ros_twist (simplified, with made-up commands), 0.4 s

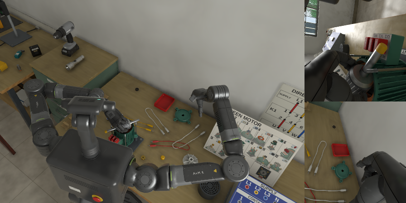R 471 -328 350, 0 0 -100, 82 57 0, 70, tips 15 -12 123, 16 101 125, 6 44 74, -10 40 66, -22 39 60. L 337 24 181, 39 -39 -83, 71 71 0, 50, tips 16 -15 125, 25 -80 125, 7 -81 125, -10 -41 57, -22 -41 52. Base. Camera -330 -319 1225, 64 18 -75, 32 -94 5

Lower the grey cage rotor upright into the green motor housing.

right_twist: {linear: {x: 0.001, y: 0.000, z: 0.000}, angular: {x: 0.00, y: 0.00, z: 0.00}}
right_gripper: {position: 0.070}
right_thumb: {thumb_x: 0.000, thumb_y: 0.000, thumb_z: 0.000}
right_index: {index_x: 0.000, index_y: 0.000, index_z: 0.000}
right_middle: {middle_x: 0.000, middle_y: 0.000, middle_z: 0.000}
right_ring: {ring_x: 0.000, ring_y: 0.000, ring_z: 0.000}
right_little: {little_x: 0.000, little_y: 0.000, little_z: 0.000}
left_twist: {linear: {x: -0.001, y: 0.001, z: 0.034}, angular: {x: 0.00, y: 0.00, z: 0.00}}
left_gripper: {position: 0.036}
left_thumb: {thumb_x: 0.000, thumb_y: 0.000, thumb_z: 0.000}
left_index: {index_x: 0.000, index_y: 0.000, index_z: 0.000}
left_middle: {middle_x: 0.000, middle_y: 0.000, middle_z: 0.000}
left_ring: {ring_x: 0.000, ring_y: -0.003, ring_z: -0.002}
left_little: {little_x: 0.000, little_y: 0.000, little_z: 0.000}
cmd_vel: {linear: {x: 0.000, y: 0.000}, angular: {z: 0.000}}
